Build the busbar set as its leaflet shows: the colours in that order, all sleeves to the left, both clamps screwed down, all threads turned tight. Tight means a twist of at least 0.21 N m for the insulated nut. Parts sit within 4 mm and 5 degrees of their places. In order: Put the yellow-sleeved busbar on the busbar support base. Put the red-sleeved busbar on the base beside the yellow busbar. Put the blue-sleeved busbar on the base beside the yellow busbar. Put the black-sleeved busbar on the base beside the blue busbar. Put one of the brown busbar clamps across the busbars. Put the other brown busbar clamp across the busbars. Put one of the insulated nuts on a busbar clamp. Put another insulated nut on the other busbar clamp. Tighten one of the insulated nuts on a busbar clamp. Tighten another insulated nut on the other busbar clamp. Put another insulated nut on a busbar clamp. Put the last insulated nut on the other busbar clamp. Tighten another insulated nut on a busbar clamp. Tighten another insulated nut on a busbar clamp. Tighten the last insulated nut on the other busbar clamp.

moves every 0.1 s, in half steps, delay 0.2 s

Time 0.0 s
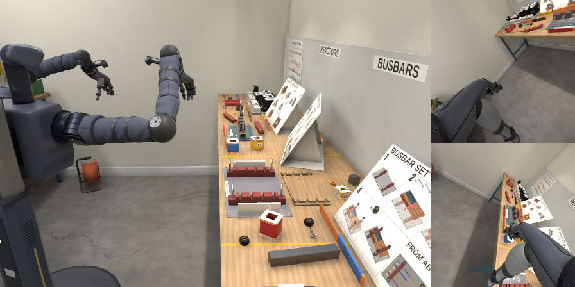C520 R460572575500600500530500595096t515488623i521606624m504606625r487607622l472604602e454576492 L357580641500600500470500405096t515512623i521394624m504394625r487393622l472396602e271550629

hold
R500496500 L500496500
R500488500e500490500 L500488500e500488500
R500478500e499478498 L500478500e500478500
R499468498e500468500 L499468498e500468500
R497460499e501462502 L499460498e500462500
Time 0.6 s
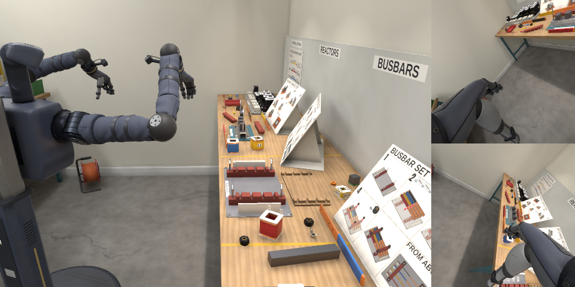C520 R460569575500600500530500595096t515488623i521606624m504606625r487607622l472604602e454573492 L357577642500600500470500405096t515512623i521394624m504394625r487393622l472396602e271548629

R498450501e501454504 L500450500e502456499
R501452502e501454504 L500452500e502456499
R500454500e501456502 L500456500e500458500
R500456500e501458502 L500458500e500458500
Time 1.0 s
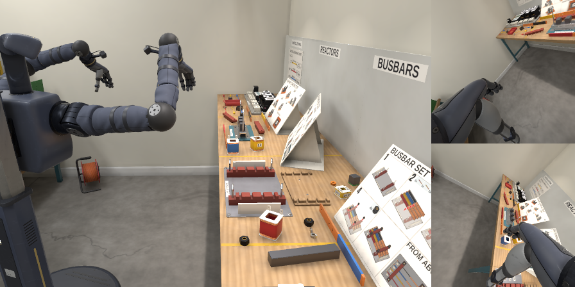C520 R460559575500600500530500595096t515488623i521606624m504606625r487607622l472604602e454564493 L357567642500600500470500405096t515512623i521394624m504394625r487393622l472396602e271539628

R500458500e501460502 L500460500e500458500
R498460501e500460500 L499460498e500458500
R498458501e500458500 L499458498e500458500
R500456500e500458500 L498456501e500458500
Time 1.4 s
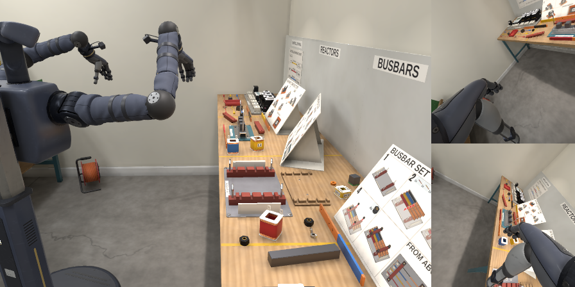C520 R460549575500600500530500595096t515488623i521606624m504606625r487607622l472604602e454554493 L357558641500600500470500405096t515512623i521394624m504394625r487393622l472396602e271529628

R500458500e501458502 L498458501e500458500
R500458500e500460500 L500458500e500458500
R500458500e500460500 L500460500e500460500
R500460500e500460500 L500460500e500460500
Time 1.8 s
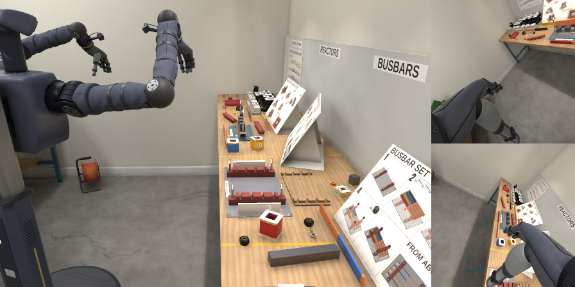C520 R460540575500600500530500595096t515488623i521606624m504606625r487607622l472604602e454545493 L357548641500600500470500405096t515512623i521394624m504394625r487393622l472396602e271520628

R498462501e500462500 L500462500e500460500
R497460499e501462502 L500460500e500460500
R500460500e500462500 L499460498e500460500
R500460500e500462500 L499462498e500462500
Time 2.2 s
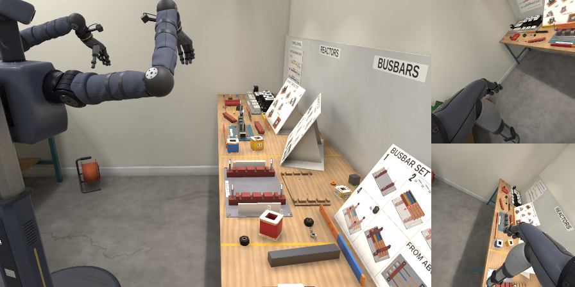C520 R460532575500600500530500595096t515488623i521606624m504606625r487607622l472604602e454538493 L357540642500600500470500405096t515512623i521394624m504394625r487393622l472396602e271513628

R500462500e500464500 L498464501e500464500
R500466500e500466500 L498466501e498464501
R500474500e499468496 L500472500e499466503
R498482501e499478496 L500482500e499476503
